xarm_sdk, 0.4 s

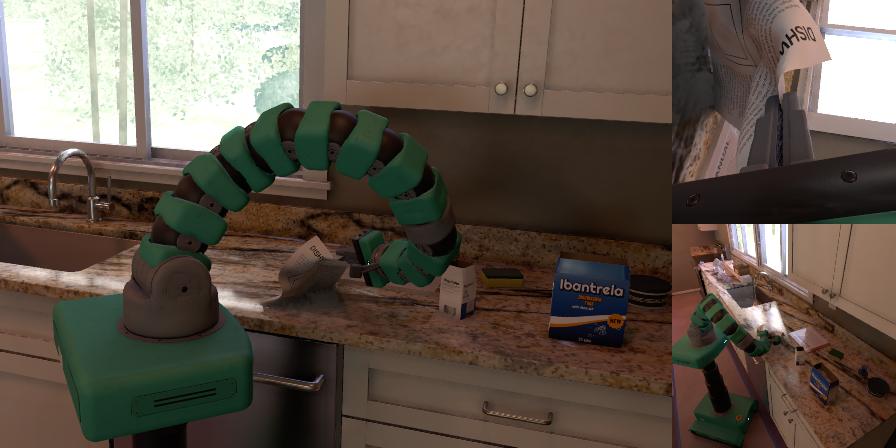R 446 151 150, -24 96 -15, -32 7 94, 2. Camera -260 -1191 619, 44 86 -26, 89 -45 3
arm.set_servo_cartesian([446.0, 151.3, 149.8, 99.1, 17.2, -163.4])
arm.set_gripper_position(13)

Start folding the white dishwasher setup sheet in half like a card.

arm.set_servo_cartesian([444.9, 146.3, 138.7, 99.9, 16.4, -163.5])
arm.set_gripper_position(3)
